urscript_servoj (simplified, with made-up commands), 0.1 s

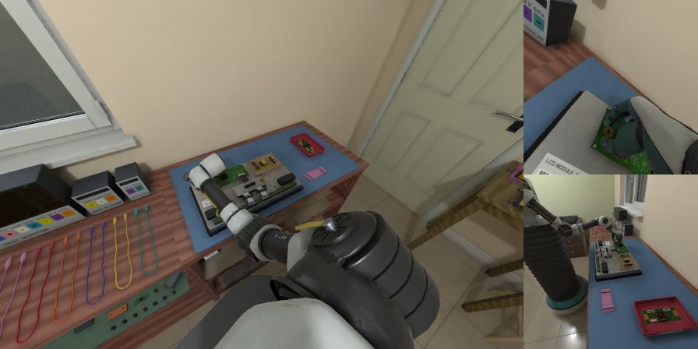R joints 31 4 70 -6 -65 15, 612 -288 75, 0 0 -100, 96 -26 0, 17, tips 15 30 125, 24 62 125, 6 62 125, -10 40 66, -21 39 59. Torso joints 409. Base. Head -46 46. Camera 52 -61 713, 48 -50 -72, -72 -70 1
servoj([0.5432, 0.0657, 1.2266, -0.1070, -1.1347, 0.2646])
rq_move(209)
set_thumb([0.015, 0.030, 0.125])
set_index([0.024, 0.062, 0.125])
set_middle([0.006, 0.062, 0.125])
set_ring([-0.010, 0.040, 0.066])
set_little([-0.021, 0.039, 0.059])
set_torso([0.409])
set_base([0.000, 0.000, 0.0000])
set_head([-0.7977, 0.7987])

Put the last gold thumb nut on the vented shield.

servoj([0.5434, 0.0660, 1.2231, -0.1070, -1.1309, 0.2650])
rq_move(251)
set_thumb([0.016, 0.038, 0.123])
set_index([0.023, 0.060, 0.124])
set_middle([0.006, 0.060, 0.124])
set_ring([-0.010, 0.040, 0.064])
set_little([-0.021, 0.040, 0.057])
